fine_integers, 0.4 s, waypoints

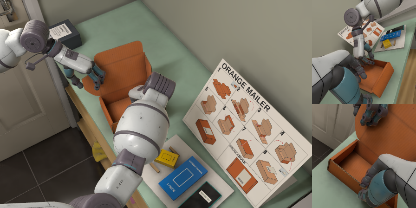R 753 -161 849, -3 -14 -99, 25 96 -15, 0, tips 23 47 152, 30 65 154, 6 63 152. L 666 28 947, 10 -12 -99, -57 80 -16, 44, tips 22 -25 153, 30 -90 154, 6 -90 155. Base. Camera 259 -704 1932, 42 40 -81, 69 -73 0
75281,-16115,84863,-3888,-30924,2269,0,2260,4715,15246,2951,6531,15438,644,6313,15211,66613,2799,94714,-9381,29273,-2263,4429,2151,-2547,15334,2954,-9004,15422,612,-9027,15485,0,0,0

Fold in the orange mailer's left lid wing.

75237,-16371,83562,-3900,-30858,2365,58,2512,7506,14031,2879,4656,14611,670,5756,14925,68853,1378,94863,-10805,28807,-2168,4424,2163,-2557,15336,2950,-8990,15420,513,-9121,15382,-3,10,0
